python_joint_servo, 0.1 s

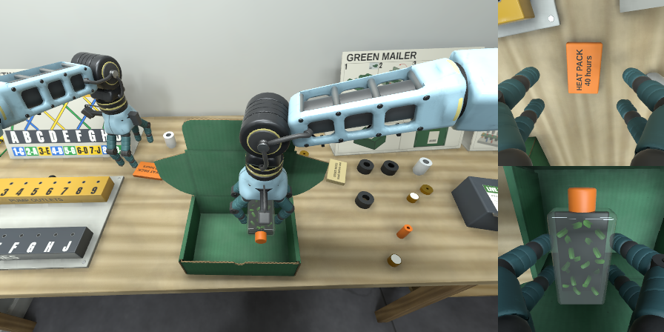R joints 113 20 -112 109 -74 71 173, 392 -24 130, 0 0 -100, 1 100 0, 49, tips 19 -32 131, 19 34 131, -19 33 131, -19 -32 131. L joints 100 35 -116 57 -71 78 8, 602 307 97, -1 -1 -100, 99 -17 -1, 79, tips 19 48 131, 19 -47 131, -19 -48 131, -19 47 131. Torso joints 712. Base. Head 0 48. Camera 134 1 560, 66 0 -75, 0 -100 0
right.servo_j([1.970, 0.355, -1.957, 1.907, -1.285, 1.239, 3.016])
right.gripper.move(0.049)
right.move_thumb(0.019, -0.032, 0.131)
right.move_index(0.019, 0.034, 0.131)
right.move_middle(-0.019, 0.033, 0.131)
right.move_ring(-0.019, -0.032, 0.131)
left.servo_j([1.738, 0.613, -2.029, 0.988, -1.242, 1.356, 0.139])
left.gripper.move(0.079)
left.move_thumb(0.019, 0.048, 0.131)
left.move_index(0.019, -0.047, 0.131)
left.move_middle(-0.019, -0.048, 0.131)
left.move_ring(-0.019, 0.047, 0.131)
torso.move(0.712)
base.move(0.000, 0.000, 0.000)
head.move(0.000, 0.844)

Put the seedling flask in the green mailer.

right.servo_j([1.971, 0.356, -1.956, 1.908, -1.284, 1.239, 3.016])
right.gripper.move(0.034)
right.move_thumb(0.019, -0.019, 0.128)
right.move_index(0.019, 0.012, 0.126)
right.move_middle(-0.019, 0.013, 0.126)
right.move_ring(-0.019, -0.012, 0.126)
left.servo_j([1.691, 0.603, -2.033, 0.971, -1.257, 1.302, 0.138])
left.move_index(0.019, -0.048, 0.131)
head.move(0.001, 0.842)
